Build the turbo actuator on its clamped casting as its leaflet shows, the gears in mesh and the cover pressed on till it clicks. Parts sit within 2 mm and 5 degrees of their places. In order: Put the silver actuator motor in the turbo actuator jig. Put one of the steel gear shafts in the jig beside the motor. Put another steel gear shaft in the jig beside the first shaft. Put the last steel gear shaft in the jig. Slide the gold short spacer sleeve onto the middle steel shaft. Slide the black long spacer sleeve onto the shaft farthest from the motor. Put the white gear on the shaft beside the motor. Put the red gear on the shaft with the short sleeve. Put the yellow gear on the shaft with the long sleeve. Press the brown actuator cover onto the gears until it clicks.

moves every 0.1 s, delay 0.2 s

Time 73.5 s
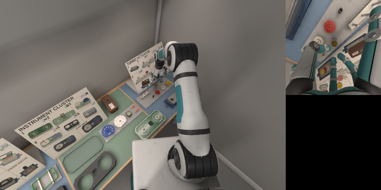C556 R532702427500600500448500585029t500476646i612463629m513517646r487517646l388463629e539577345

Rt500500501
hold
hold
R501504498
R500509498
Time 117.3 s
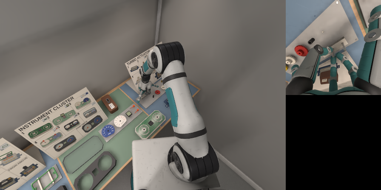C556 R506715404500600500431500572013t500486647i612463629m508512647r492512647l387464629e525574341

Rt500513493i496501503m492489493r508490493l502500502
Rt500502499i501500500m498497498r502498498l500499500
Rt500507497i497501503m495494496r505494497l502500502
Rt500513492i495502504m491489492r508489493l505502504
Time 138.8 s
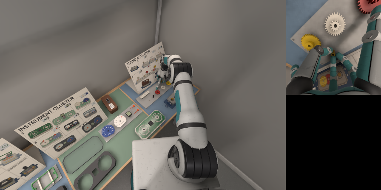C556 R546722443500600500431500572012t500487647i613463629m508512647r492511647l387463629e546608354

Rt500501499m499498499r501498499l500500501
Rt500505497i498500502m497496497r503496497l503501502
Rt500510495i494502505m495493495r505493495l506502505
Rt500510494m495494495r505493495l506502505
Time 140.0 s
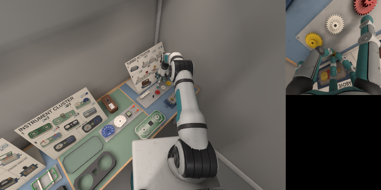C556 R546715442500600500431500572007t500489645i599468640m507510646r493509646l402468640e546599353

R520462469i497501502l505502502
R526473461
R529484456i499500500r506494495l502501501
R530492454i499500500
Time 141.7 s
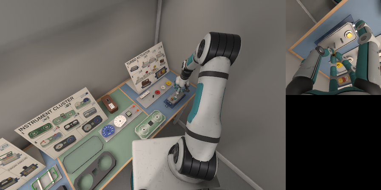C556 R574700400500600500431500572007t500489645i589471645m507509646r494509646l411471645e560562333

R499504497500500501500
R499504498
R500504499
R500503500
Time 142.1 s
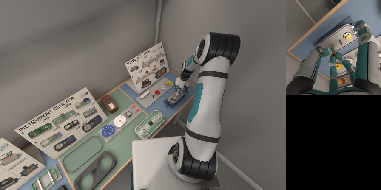C556 R573702399498600500431499572007t500489645i589471645m507509646r494509646l411471645e560562334

R500503500
R500503499
R501504499m494494495r505494496
hold
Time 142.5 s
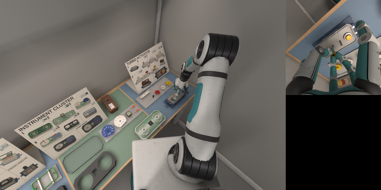C556 R573704399498600500431499572007t500489645i589471645m507509646r494509646l411471645e560564335

R500500499
hold
hold
R500500499
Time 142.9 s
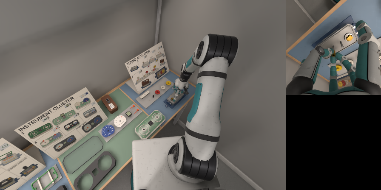C556 R573706399498600500431499572007t500489645i589471645m507510646r493509646l411471645e560564335

R501505499
R501510499
R500514499
R500516499
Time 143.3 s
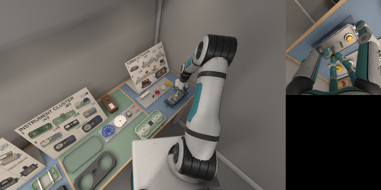C556 R573708399498600500431499572007t500489645i589471645m507510645r493509646l411471645e560566336

R500514499
R500510499t500506497m496496497r504495497
Rt500502499m498498499r501498499
Rt500499500m501500500r500501500
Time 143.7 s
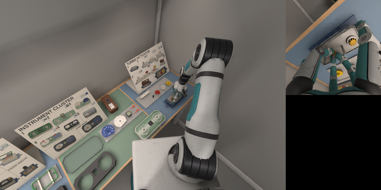C556 R573714399498600500431499572007t500489645i589471645m507510646r493509646l411471645e561570339

Rm500501500r500501500
R501500499m500501500r500501500
Rt500499500m500501500r499501500
Rt500497499m501502499r498502499
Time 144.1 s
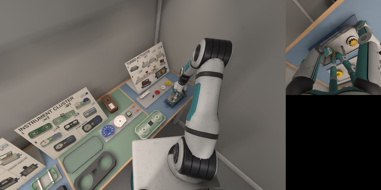C556 R573714399498600500431499572010t500487646i589471645m508511646r492510646l411471645e561570339

Rm502502499
Rt500498500i504499498r499502500l496499498
Rt500498501i512496493m501501501r499502501l488496493
Ri513496492m501501501l487496492
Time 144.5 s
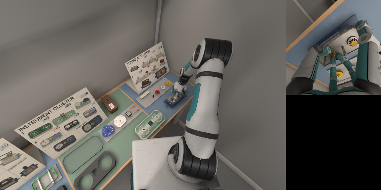C556 R573714399498600500431499572015t500485645i589471645m509513645r491512645l411471645e561570339

Rt500499501i513496492l487496492
Rt500499501i510497493l490497493
Ri509497493l492497494
Ri507498494l493498494
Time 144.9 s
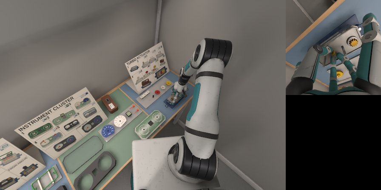C556 R573714399498600500431499572018t500483646i606466635m510514646r490513646l395466635e561570339

R500498499
R500494499
R500488499i501499499
R500477499
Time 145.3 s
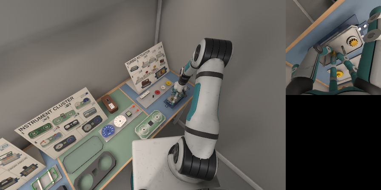C556 R573714399498600500431499572018t500483647i612464630m510514646r490513646l388464630e561569339

R499468499t500498500m501502501r498502501
R490471499
R479479500r499502500
R465487501m501501500
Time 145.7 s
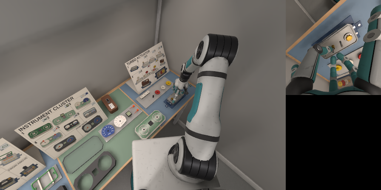C556 R572704399498600500431499572020t500482647i613463629m510514646r490514647l388464629e560564335

R454492500
R449496499
R448499500
R449503500500500500500
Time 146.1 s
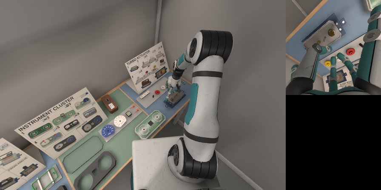C556 R556699399499600500431499572023t500481647i613463629m511516647r489515646l388464629e552559333

R450508500
R455518500500500500500
R461528500
R475536500500500500500
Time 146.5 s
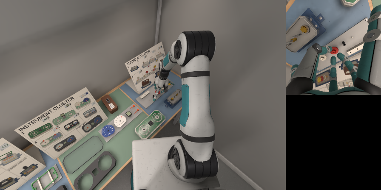C556 R532703400499600500431500572023t500481647i613463629m511516647r489516646l388464629e539562335

R488537500
R497527499
R500515499
R501507498501500500500
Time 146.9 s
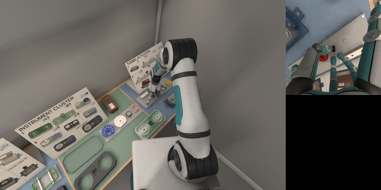C556 R524718400500600499431500572023t500481647i613463629m511516647r489516646l388464629e534572341

R501504498
hold
R501500500
R501499500
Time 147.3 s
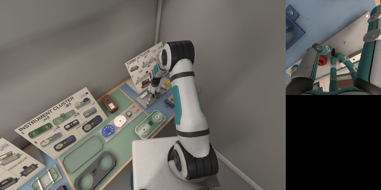C556 R524720400500600500431500572023t500481647i613463629m511516647r489516646l388464629e533574342

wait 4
R502499499
hold
hold
hold
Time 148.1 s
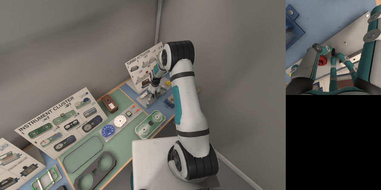C556 R524720400500600500431500572023t500481647i613463629m511516647r489516646l388464629e533574342

hold
Rt500502500m499499500r501499500
Rt500505500m497496500r503496500
Rt500505500
Rt500505500m497496500r503496500
Rt500501500m499499500r500499500
Rt500504498i498501501m497497498r502497498l501500501
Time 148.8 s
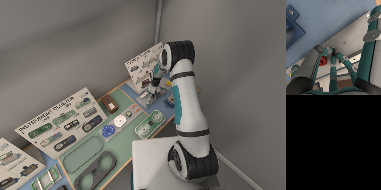C556 R524720400500600500431500572013t500486647i613463629m509512647r492512647l388464629e533574342

Rt500508495i495502504m495494496r504494496l505501504
Rt500511494i494502505m494491495r506492495l506502505
Ri494502505l506502505
R501497498i494502505m495492495l506502505
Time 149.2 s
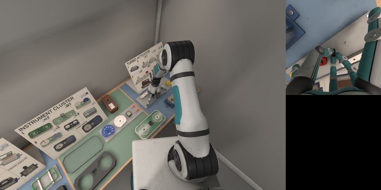C556 R524720400500600500431500572008t500489645i609464632m507511646r493510645l390464632e533574342

R501495498t500507497i494502504m496493496r503496498l506502505
R501491499t500505497i494502504m497494496r502497498l506502504
R501487499i494502504l506502504
R502479499i493502504r503497498l507502504
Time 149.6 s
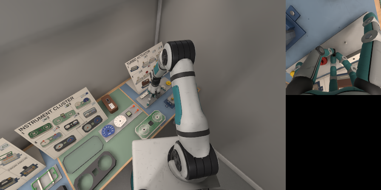C556 R524719399500600500431500572007t500489646i602467637m507510646r493509645l397467638e534573342

R504472500t500506497i493502504m497495497l507502504
R512464501i494502503l507502504
R521459501i495502503l506502503
R532463502
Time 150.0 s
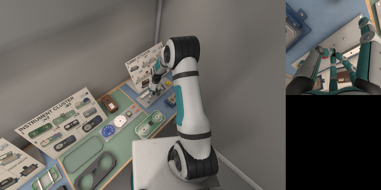C556 R525709400500600500431500572008t500488646i594469642m507510646r493509645l405469642e534567338

R541471503t500507496i497501502m497494497l503501501
R547481505t500508495m496493496r503496497
R549489505t500508496
R551495505t500506497m496494496r503497498
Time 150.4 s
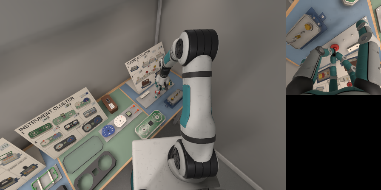C556 R543694402500600500431499572008t500489646i590471645m508510646r493509645l411471645e544557332

R551498504
R551499504
R550501504
R545504504
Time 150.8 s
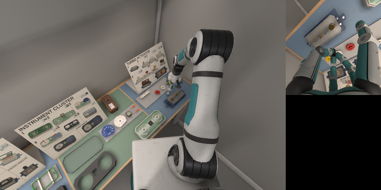C556 R564693404499600500431500572008t500489646i589471645m507510646r494509645l411471645e554559332

R536508503
R522510502
R509510500
R502506499
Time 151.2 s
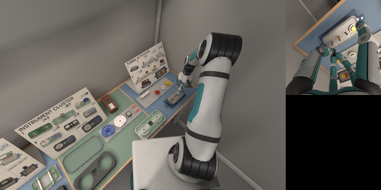C556 R579697406499600500431500572008t500489646i589471645m507510646r494509645l411471645e562563334

hold
hold
hold
hold
R499499499
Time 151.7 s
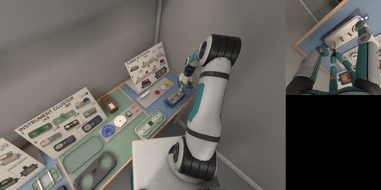C556 R580698406500600500431500572008t500489646i589471645m507510646r494509645l411471645e562564335

hold
R499499499
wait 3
R499503497500500501500
R499506495501500503500
